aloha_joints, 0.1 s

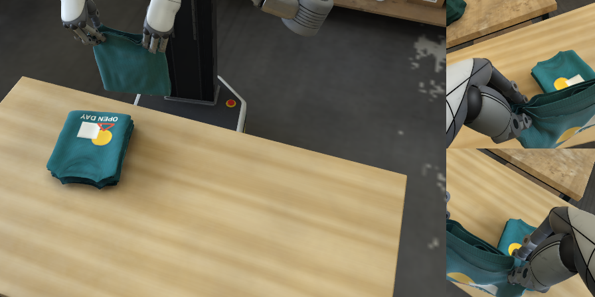R joints 96 65 -72 137 82 -75 104, 514 -68 1113, -20 26 -95, 98 -1 -21, 2, tips 16 37 136, 26 54 136, 8 58 137, -11 47 129. L joints 74 53 -42 136 78 -99 100, 514 72 1114, -20 -25 -95, -98 0 21, 0, tips 18 -46 133, 26 -61 136, 7 -60 137, -12 -55 129. Torso joints 689. Base. Camera 1404 404 1908, -59 -10 -80, -16 99 0
[1.285, 0.917, -0.741, 2.382, 1.368, -1.735, 1.741, 0.00, 0.018, -0.046, 0.133, 0.026, -0.061, 0.136, 0.007, -0.060, 0.137, -0.012, -0.055, 0.129, 1.679, 1.131, -1.252, 2.398, 1.429, -1.310, 1.817, 0.02, 0.016, 0.037, 0.136, 0.026, 0.054, 0.136, 0.008, 0.058, 0.137, -0.011, 0.047, 0.129, 0.689, 0.000, 0.000, 0.000]

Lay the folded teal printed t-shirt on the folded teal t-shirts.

[1.284, 0.920, -0.739, 2.382, 1.369, -1.734, 1.740, 0.00, 0.022, -0.080, 0.114, 0.020, -0.036, 0.124, 0.006, -0.045, 0.129, -0.012, -0.054, 0.129, 1.680, 1.128, -1.252, 2.397, 1.431, -1.311, 1.817, 0.00, 0.023, 0.085, 0.112, 0.018, 0.030, 0.124, 0.005, 0.041, 0.128, -0.011, 0.046, 0.128, 0.689, 0.022, -0.049, 0.022]
